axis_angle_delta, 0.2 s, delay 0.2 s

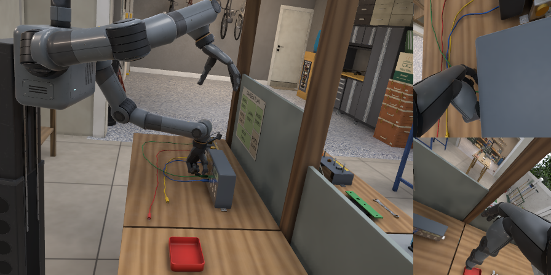R 586 22 510, 0 0 -100, 100 0 0, 96, tips 17 -13 122, 29 106 123, 6 107 125, -18 107 121. L 565 283 49, 36 -44 -83, 60 -58 56, 13, tips 17 -26 108, 26 -67 109, 6 -44 74, -13 -41 66. Base. Camera 590 -1208 705, -1 95 -30, 99 5 13

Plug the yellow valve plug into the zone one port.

right position: -0.1 0.0 0.0; rotation: -0.04 -1.00 0.00 0.2; thumb: 0.0 0.0 0.0
left position: -2.9 -2.6 2.8; rotation: 0.38 -0.10 -0.92 13.7; gripper: 1.4; thumb: 0.0 0.0 0.0; index: 0.0 0.0 0.0; middle: 0.0 0.0 0.0; ring: 0.0 0.0 0.0
base: 0.0 0.0 0.0
